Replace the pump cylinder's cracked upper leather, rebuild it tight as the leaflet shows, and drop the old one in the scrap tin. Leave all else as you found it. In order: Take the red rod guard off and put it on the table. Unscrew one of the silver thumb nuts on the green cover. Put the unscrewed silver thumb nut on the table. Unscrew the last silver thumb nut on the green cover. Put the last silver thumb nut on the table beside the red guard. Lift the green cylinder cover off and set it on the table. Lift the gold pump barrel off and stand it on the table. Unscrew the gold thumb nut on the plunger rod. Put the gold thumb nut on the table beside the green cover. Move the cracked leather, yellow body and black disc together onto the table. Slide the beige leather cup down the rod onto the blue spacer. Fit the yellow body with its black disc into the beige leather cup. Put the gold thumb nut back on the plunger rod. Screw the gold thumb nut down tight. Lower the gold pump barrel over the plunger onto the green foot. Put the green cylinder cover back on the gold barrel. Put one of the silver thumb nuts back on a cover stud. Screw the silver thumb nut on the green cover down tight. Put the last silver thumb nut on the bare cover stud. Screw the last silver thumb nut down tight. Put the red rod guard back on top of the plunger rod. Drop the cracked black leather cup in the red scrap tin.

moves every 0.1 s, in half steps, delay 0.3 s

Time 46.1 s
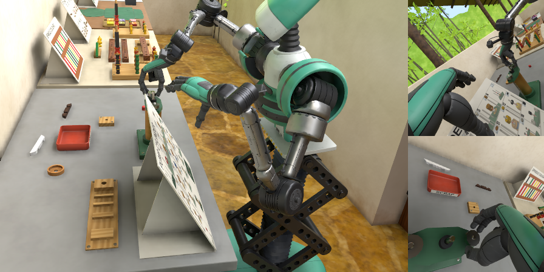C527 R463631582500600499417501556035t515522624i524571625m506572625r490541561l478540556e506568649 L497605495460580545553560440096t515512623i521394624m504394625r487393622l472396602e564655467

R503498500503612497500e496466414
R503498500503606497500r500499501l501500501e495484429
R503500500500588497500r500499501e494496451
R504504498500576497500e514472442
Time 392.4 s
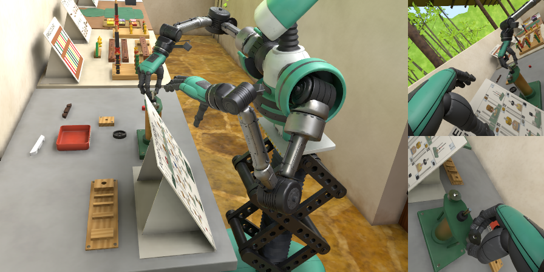C527 R464632582501600500424500435023t515529624i524567625m505567625r490540564l479539557e522582674 L496605496460580546553560440096t515512623i521394624m504394625r487393622l472396602e563654468

R497500500501610499500t503529489i497485496m499485495r500500497l501501498
R497500500501610499500t502523492i497488497m499489496r500500497l500500498e445456410
R497500503503612500500t502517495i498491498m500493498l500500498
R497500503503612497500t501512497i498494499m501495499r500501497l500500498e453472401
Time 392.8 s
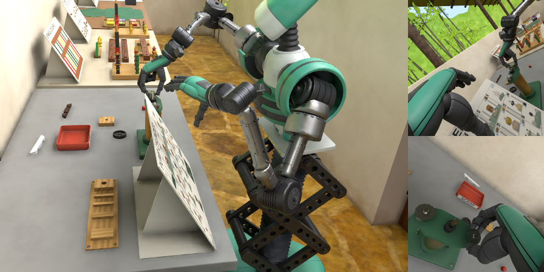C527 R464631582501600499400501507022t515529624i524566625m506566625r490540561l479540555e513573663 L496605496460580546553560440096t515512623i521394624m504394625r487393622l472396602e563654468

R500502503503612497500t501509498i499496499m501498499l500501498e462478404
R500502503503610497500t501507498i499498499m500499499e478464403
R502502504501610496500t501506499i500499500m500500499r499502499e490464411
R502502504501612496500t501509498i499499500m500499500r499501500l500500501e495474421
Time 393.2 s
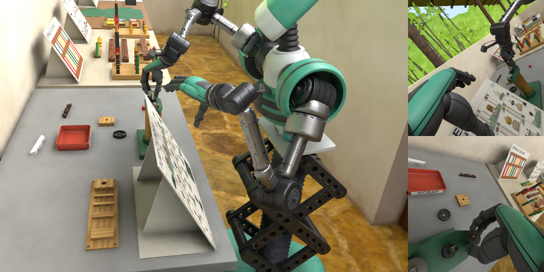C527 R463631582499600499438501578025t515526625i524566625m506566625r491541557l479541552e504566643 L496605496460580546553560440096t515512623i521394624m504394625r487393622l472396602e563654468

R501502501501606496500t502516496i499496499m500497499r499501501e496484431
R501500501500588497500t504524493i499491497m500493498r500500501e497492453
R503502503500572497500t504526492i499489497m500492497e510476449
R503502503498562496500t505526492m499491497r500501499l500500499e530450427
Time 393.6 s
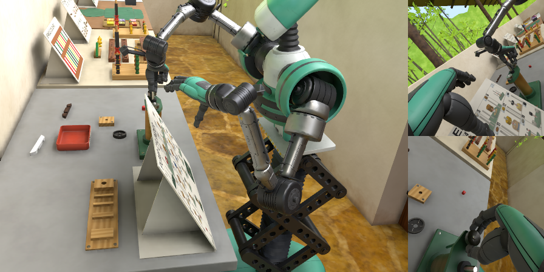C527 R463631582499600500514500599026t514525624i523566625m506566625r490542557l478541552e502560626 L496605496460580546553560440096t515512623i521394624m504394625r487393622l472396602e563654468

R501500501499542499500t505525492r500501498l500501499e528460441
Rt505524493i498491497m500493498
Rt504521494i498491497m500494498
Rt503519495i498493498m500495499
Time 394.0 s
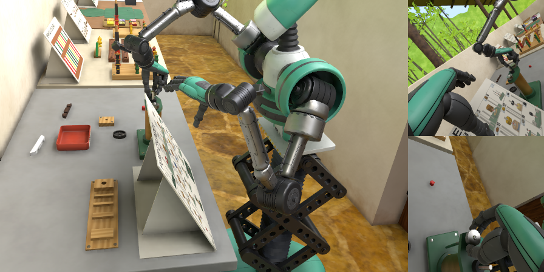C527 R463631582499600500555500584024t515526624i524565625m506565624r490543557l478541552e506553614 L496605496460580546553560440096t515512623i521394624m504394625r487393622l472396602e563654468

Rt502514497i499495499m500497499
R503502503499498499500t501506499i500498500m500499500
R503502503499490499500t501500500i501500500m500500499e496504510
R502502504499454499500t500499500i500501500m500501500e493508531
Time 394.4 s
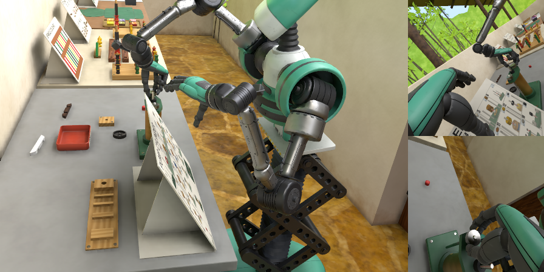C527 R463631582499600500556500583024t515526625i523566625m506565625r490543556l478542551e507553614 L496605496460580546553560440096t515512623i521394624m504394625r487393622l472396602e563654468

R500502503499414499500i500502500m500502500
R500500500497392500500t499500499i500503500m500503500
R503500497497388500500t499498499i500505500m500505500r500500501l500500501e519484556
R504500496499388499500m500505500r500498503l500498503e508506582
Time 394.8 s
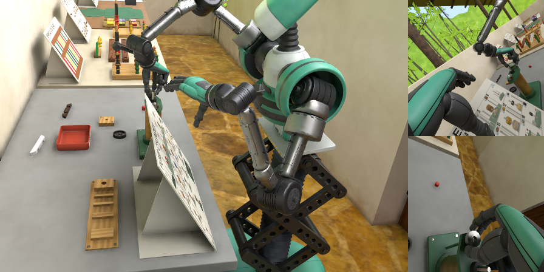C527 R463632583500600500526500597029t516522625i524567625m506566625r490543556l478542551e507553619 L496605496461580546553560440096t515512623i521394624m504394625r487393622l472396602e564654468

R503500497500386500500i500503500r500497504l501497505e505522597
R499498499499388501500t500501500r500498507l501499504e509534610
R499500499496388502500l500500503
R501500499497388500500r500500504l500500503e528552617
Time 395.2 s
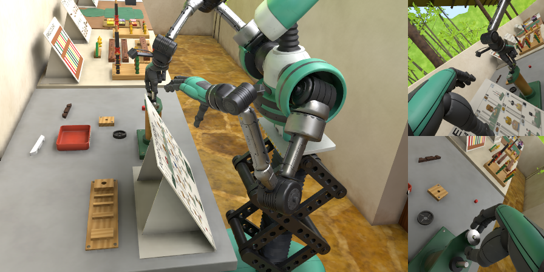C527 R463632582501600500445500584036t515520624i524571625m506571625r490541559l478540554e509553635 L496605496460580546553561440096t515512623i521394624m504394625r487393622l472396602e563654468

R503498500499388501500m500501501r500500502l500500502
R503500500499388501500r500500502
R503500500499388501500l501500501
R500500500497396500500
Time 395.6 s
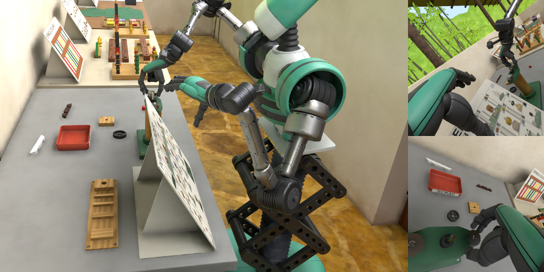C527 R463631582501600500401501516036t515521624i524572625m506572625r490540565l478540558e514563658 L496605496460580546553561440096t515512623i521394624m504394625r487393622l472396602e564654468

R500500500496404502500e530540541
R500498500496410502500l500499501e517542529
R499496501497410500500
R499498501497414500500e483546501
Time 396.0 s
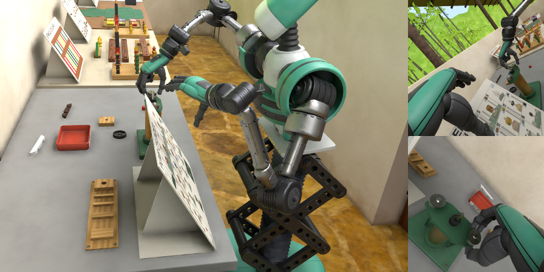C527 R464632582501600501418501442036t515521624i524572625m506573626r490540566l479540559e522575672 L496605496460580546553560440096t515512623i521394624m504394625r487393622l472396602e564654468

R497498500496444502500
R499500501496478499500
hold
hold
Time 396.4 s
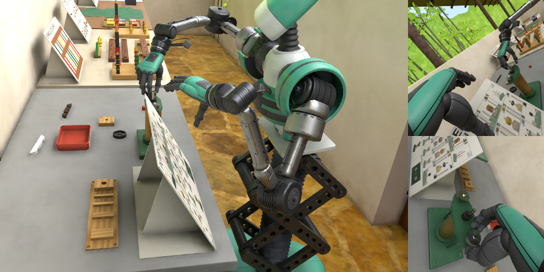C527 R464632582500600500462500407036t515521624i524572625m506573626r490540566l479539560e520583674 L496605496460580546553560440096t515512623i521394624m504394625r487393622l472396602e563654468

R500500500500504500500t500502500i500498500m500497500
R500500500500508500500t500505500i500495500m500494500
R500500500500508500500i500495500
R501500499500512500500t500504500i500495500m500496500
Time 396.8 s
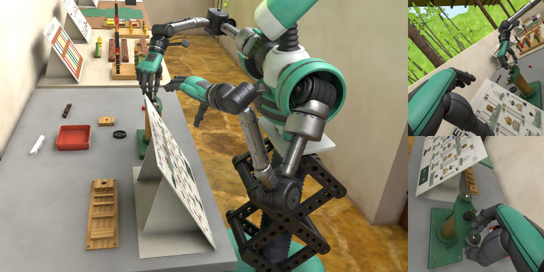C527 R464631582500600499463499407035t515522624i524572625m506572626r490540566l479539560e520583674 L496605496460580546553560440096t515512623i521394624m504394625r487393622l472396602e563654468

R500500500501542499500i499498500m500497499
R500500500501574499500t501517495i499491497m500491496r500500498l500501498
R500500500501590499500t503531488i498485495m500484493r500500497l501500497
R500500500500596500500t505536484i497481493m499482491r500500497l501500497
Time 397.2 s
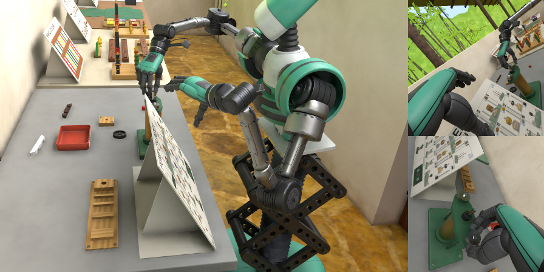C527 R464631582501600500448500414027t515526624i524567626m506568626r490540566l479539560e521583674 L496605496460580546553560440096t515512623i521394624m504394625r487393622l472396602e563654468

R500500500500600500500t505532487i497483494m499483493r500500497l501501497
R497500500501604499500r500500497l501500497e459452445
R497500500501608499500t503528490i497484495m501485495r500500497l500500498
R499500501503612500500t502524491i498487496m501489496r500500497l500500498
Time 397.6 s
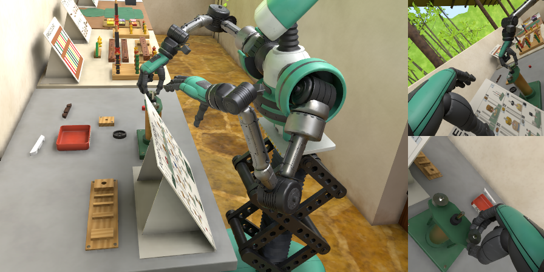C527 R464632582501600499405500468022t515529624i524566625m505566625r490540563l479539556e519578671 L496605496460580546553560440096t515512623i521394624m504394625r487393622l472396602e563654468

R499500501503612497500t501518494i498490497m501492497r500500497l500500498e447460401
R499502501503612497500t500513496i499493498m500495498l500501498
R500502503503612497500t500509498i499495499m500497499r500501498l500501498e462482406
R500502503503610497500i499496499e476474406
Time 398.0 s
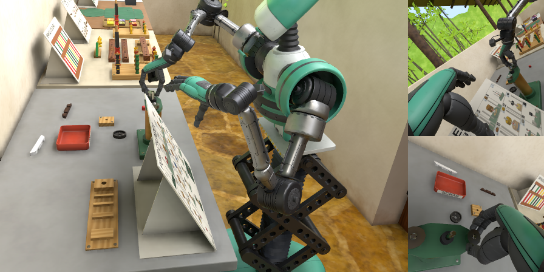C527 R464631582500600499412501547023t516527624i524566625m506565625r490540559l479540553e508568653 L496605496460580546553560440096t515512623i521394624m504394625r487393622l472396602e563654468

R500502503501610496500t501514497i499495499m500496499l500501499e490464411
R503502503501612496500t502522494i499492498m500493498r499501499e496470419
R503502503500606497500t503526492i498490498m500491497e499480434
R503502503500588497500t503525492r500501499e499492455
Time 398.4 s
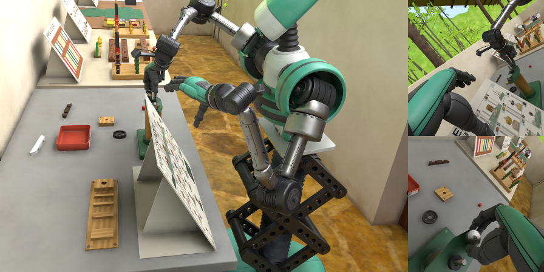C527 R463632582500600500474500597025t514525624i524565625m506565625r490541557l478541552e502562633 L496605496460580546553560440096t515512623i521394624m504394625r487393622l472396602e563654468

R504504501501572496500t503522493i498492497m499492497r500502499e512474446
R504504501498564496500t503519495i499493498m499494498e530450427
R503502503499540499500t503516496i499495499m500496499e527462445
R501500501497516500500t503517496i499495499
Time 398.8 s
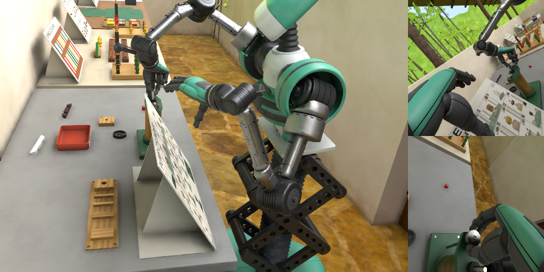C527 R463632582500600501540499592024t514526624i524564625m506564625r490542556l478541551e503558620 L496605496461580546553560440096t515512623i521394624m504394625r487393622l472396602e563654468

Rt502516496
Rt502514497i499496499m500497499
R503502503499498499500t501510498i499497499m500498499
R503502503499496499500t501504500i500499500m500499500
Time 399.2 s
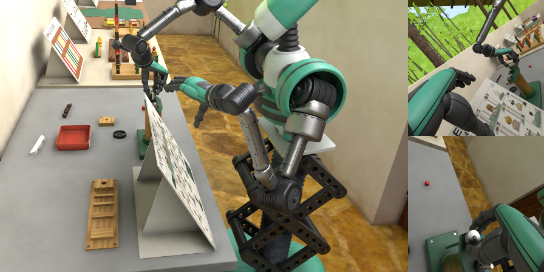C527 R463631582499600500556500583024t515525624i524565625m506565625r490543556l478541551e507553614 L496605496460580546553560440096t515512623i521394624m504394625r487393622l472396602e563654468

R501502501499488499500t501500500i500501500m500501500e496504510
R501504501499450499500t500500499i500502500m500502500e493508531
R501504501497410500500t500499499i500503500m500503500
R501500499497392500500t499499500i500503500m500503500
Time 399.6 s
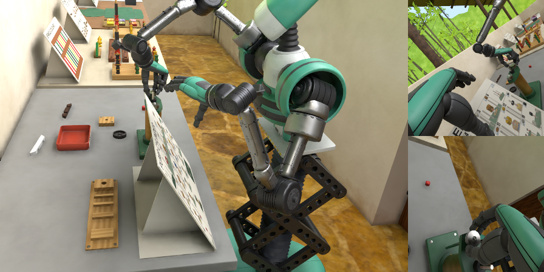C527 R463631583499600501553500585026t515523625i524565625m506565625r490543556l478541551e506553614 L496605496460580546553560440096t515512623i521394624m504394625r487393622l472396602e563654468

R503498497499388499500t499497500i500506500m500506500r500499501l500499501e519484556
R503498497497388500500t499498500r500500503l500499504e508508585
R500500497499388501500t500499500r500499504l500499503e506524602
R499500499499388501500t500502500r500497504l501499506e511534609
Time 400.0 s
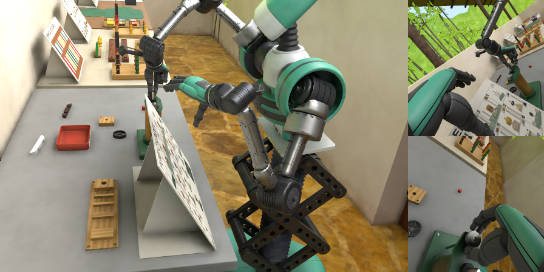C527 R463632583501600500482500598033t515521624i524569625m506569625r490543556l478541551e509551625 L496605496460580546553561440096t515512623i521394624m504394625r487393622l472396602e563654468

R499500499499388501500t500502500r500498505
R501498499497388503500r500499505l501499504e529552615
R503498500499390501500
R501500501497390500500r500500502
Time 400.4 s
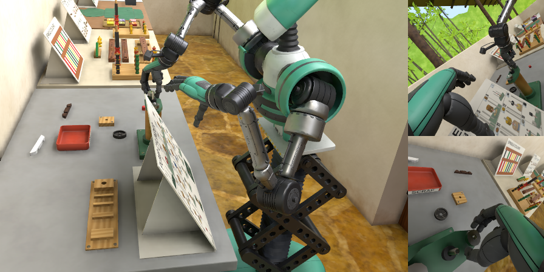C527 R463632582501600500415501552037t515521624i524572625m506572625r490540562l479539557e511557647 L496605496460580546553560440096t515512623i521394624m504394625r487393622l472396602e563654468

R500500500497390500500
R500500500496398502500r500500501e539554564
R500498500496406502500
R500498500497410500500
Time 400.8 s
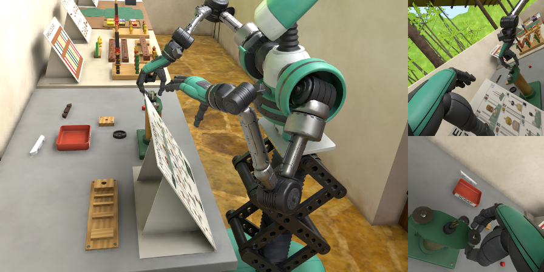C527 R464632582501600501404501473036t515521624i524572625m506572625r490540565l479539559e519571668 L496605496460580546553560440096t515512623i521394624m504394625r487393622l472396602e563654468

R499500501497410500500e495548511
R497498500497416500500e483552503
R499500501497448500500
R500500500496482499500
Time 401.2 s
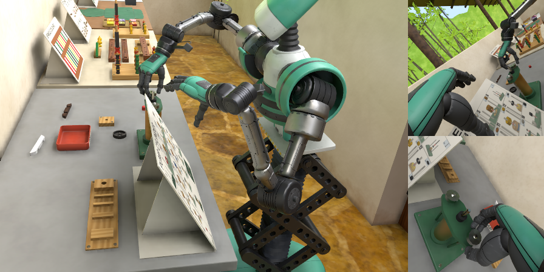C527 R464631582500600501443501418036t515521624i524572625m506572625r490540566l479539559e522580674 L496605496460580546553560440096t515512623i521394624m504394625r487393622l472396602e564654468

R500498500
hold
Rt500503500i500497500m500497500
R500500500500502500500t500505500i500495500m500495500
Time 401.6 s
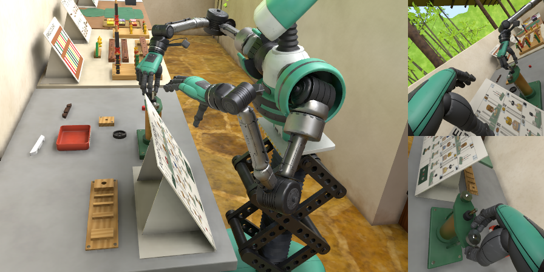C527 R464631582500600499464499407036t515521624i524572625m506572625r490540566l479539559e520584674 L496605496460580546553560440096t515512623i521394624m504394625r487393622l472396602e563654468

R500500500500506500500t500505500i500495500m500495500
R500500500501508499500t500504500i500496500m500496500
R500500500501512499500t501511497i499495499m500495498r500500499
R500500500500542500500t503528490i498487496m499487494r500500497l500500498
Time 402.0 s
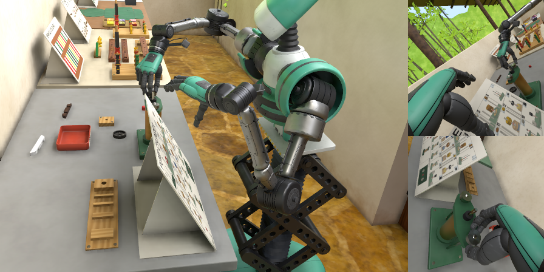C527 R464632582500600499462499408028t515525624i524568625m506569626r490540566l479539559e520584674 L496605496460580546553560440096t515512623i521394624m504394625r487393622l472396602e563654468

R501500501500574500500t505540482i497481493m499480491l501500497
R500500500501590499500t504536484m499482492r500500497
R499500499501596499500i497480493m500481492r500500497l501501497e485466478
R497500500503600500500t503531487i498482494m500483494r500500497
